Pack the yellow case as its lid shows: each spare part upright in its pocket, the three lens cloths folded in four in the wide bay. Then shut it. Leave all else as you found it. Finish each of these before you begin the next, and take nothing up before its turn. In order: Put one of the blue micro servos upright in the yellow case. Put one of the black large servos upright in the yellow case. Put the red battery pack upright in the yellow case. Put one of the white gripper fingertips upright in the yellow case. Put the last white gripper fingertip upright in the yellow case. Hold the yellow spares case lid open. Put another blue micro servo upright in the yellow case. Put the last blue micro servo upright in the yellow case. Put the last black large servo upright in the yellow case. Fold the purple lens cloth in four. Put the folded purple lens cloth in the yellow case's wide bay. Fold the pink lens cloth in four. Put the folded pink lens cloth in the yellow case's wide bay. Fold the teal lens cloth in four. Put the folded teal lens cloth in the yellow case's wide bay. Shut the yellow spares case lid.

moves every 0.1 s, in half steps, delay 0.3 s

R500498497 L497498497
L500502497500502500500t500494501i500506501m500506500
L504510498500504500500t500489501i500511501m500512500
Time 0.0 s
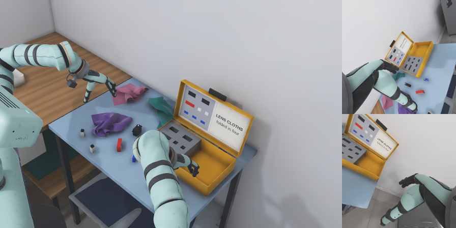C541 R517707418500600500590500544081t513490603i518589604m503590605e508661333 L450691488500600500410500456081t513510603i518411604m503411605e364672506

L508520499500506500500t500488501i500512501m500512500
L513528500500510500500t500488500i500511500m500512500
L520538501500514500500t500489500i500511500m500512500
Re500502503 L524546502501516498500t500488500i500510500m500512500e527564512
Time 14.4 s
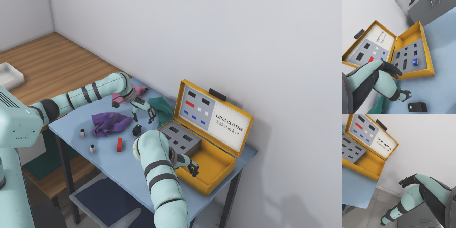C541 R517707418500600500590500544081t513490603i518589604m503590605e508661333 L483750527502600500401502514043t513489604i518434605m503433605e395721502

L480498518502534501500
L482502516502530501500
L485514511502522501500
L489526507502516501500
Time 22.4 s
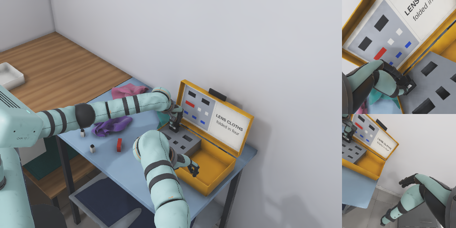C541 R517707418500600500590500544081t513490603i518589604m503590605e508661333 L518754528500600500435500424015t513477604i518450606m503449605e431713488

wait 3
L495494496
hold
L497496497
hold
hold
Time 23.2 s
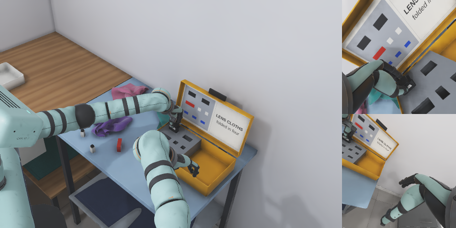C541 R517707418500600500590500544081t513490603i518589604m503590605e508661333 L518754528500600500435500424015t513477604i518450606m503449605e431714488

L498496499
L500498500501500498500
L500498500500498497500
L499498502t504479493m500505499
L498498499
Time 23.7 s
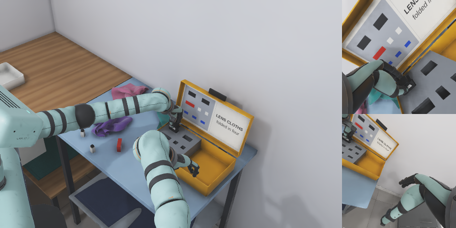C541 R517707418500600500590500544081t513490603i518589604m503590605e508661333 L518754529500600500435500424015t513477604i518450606m503449605e431713488

L497500497
L497502497
L497504497
L497506497
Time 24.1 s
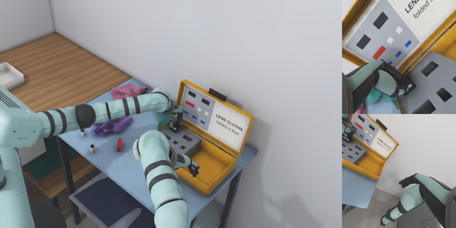C541 R517707418500600500590500544081t513490603i518589604m503590605e508661333 L518755529501600499436500424015t514477604i517450606m503449606e432713488

L497506497
L498506496
L498506496
L497502497
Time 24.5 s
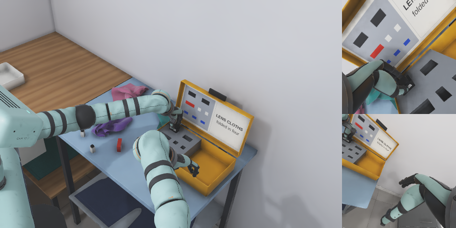C541 R517707418500600500590500544081t513490603i518589604m503590605e508661333 L518757529501600499436500424015t514477604i517450606m503449606e432714487

L497500497
hold
Lt502479493m500505498
hold
